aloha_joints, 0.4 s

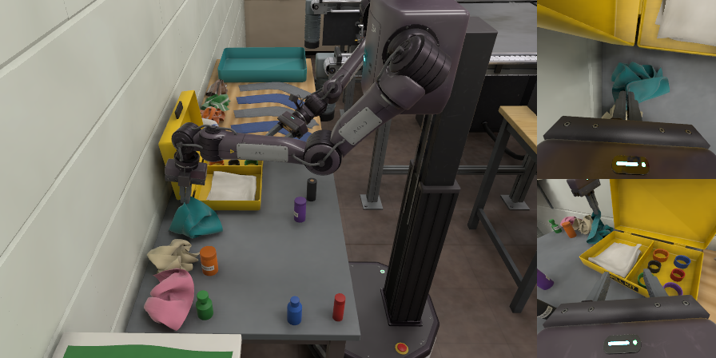R joints -30 60 -27 114 10 3 35, 400 -193 122, 75 51 -42, 57 -82 0, 60. L joints 36 -4 -9 58 -9 -84 -70, 650 132 122, 16 0 -99, -99 -2 -16, 3. Torso joints 859. Base. Camera 369 1114 905, 3 -81 -59, -100 -2 -2
[0.621, -0.063, -0.152, 1.014, -0.157, -1.474, -1.228, 0.02, -0.523, 1.054, -0.476, 1.996, 0.175, 0.050, 0.618, 0.54, 0.859, 0.000, 0.000, 0.000]

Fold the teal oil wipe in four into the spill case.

[0.532, -0.048, -0.154, 1.245, -0.140, -1.566, -1.175, 0.02, -0.523, 1.053, -0.476, 1.996, 0.175, 0.050, 0.618, 0.54, 0.859, 0.000, 0.000, 0.000]
